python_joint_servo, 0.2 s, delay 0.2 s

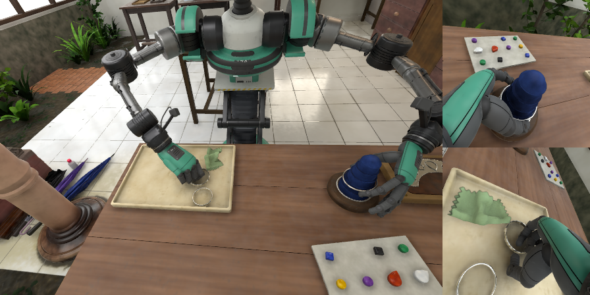R joints 93 52 -88 91 103 -52 -35, 576 -149 2, 0 0 -100, 41 91 0, 6, tips 17 31 106, 18 62 107, 7 44 74, -10 40 66, -22 39 59. L joints 69 70 -59 79 122 -52 10, 599 320 58, -11 -75 -65, -99 1 15, 85, tips 14 -11 125, 21 -91 125, 4 -130 119, -16 -133 109, -31 -104 102. Torso joints 163. Base. Camera 951 38 515, -70 -14 -70, -11 99 -9
right.servo_j([1.618, 0.911, -1.534, 1.592, 1.802, -0.899, -0.605])
right.gripper.move(0.006)
right.move_thumb(0.017, 0.031, 0.106)
right.move_index(0.018, 0.062, 0.107)
right.move_middle(0.007, 0.044, 0.074)
right.move_ring(-0.010, 0.040, 0.066)
right.move_little(-0.022, 0.039, 0.059)
left.servo_j([1.207, 1.220, -1.025, 1.387, 2.133, -0.915, 0.180])
left.gripper.move(0.085)
left.move_thumb(0.014, -0.011, 0.125)
left.move_index(0.021, -0.091, 0.125)
left.move_middle(0.004, -0.130, 0.119)
left.move_ring(-0.016, -0.133, 0.109)
left.move_little(-0.031, -0.104, 0.102)
torso.move(0.163)
base.move(0.000, 0.000, 0.000)

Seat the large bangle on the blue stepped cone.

right.servo_j([1.617, 0.910, -1.536, 1.591, 1.800, -0.900, -0.605])
right.move_index(0.018, 0.062, 0.108)
right.move_middle(0.006, 0.043, 0.074)
right.move_little(-0.021, 0.039, 0.060)
left.servo_j([1.219, 1.223, -1.036, 1.403, 2.079, -0.909, 0.203])
left.gripper.move(0.070)
left.move_thumb(0.016, -0.020, 0.124)
left.move_index(0.020, -0.082, 0.125)
left.move_middle(0.004, -0.129, 0.119)
left.move_little(-0.031, -0.105, 0.101)
